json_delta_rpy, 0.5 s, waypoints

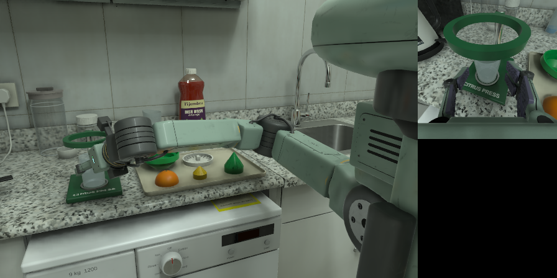R 660 446 980, 80 38 -47, 43 -90 0, 74. Base. Camera -61 359 1241, 93 -25 -28, -27 -96 -1

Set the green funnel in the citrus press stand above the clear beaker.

{"arm": {"position": {"x": 16.5, "y": -86.9, "z": 18.3}, "rotation": {"roll": -5.9, "pitch": 11.0, "yaw": 4.5}, "grip": 0.95}, "base": {"forward": -0.2, "left": 0.0, "turn_left": 0.0}}
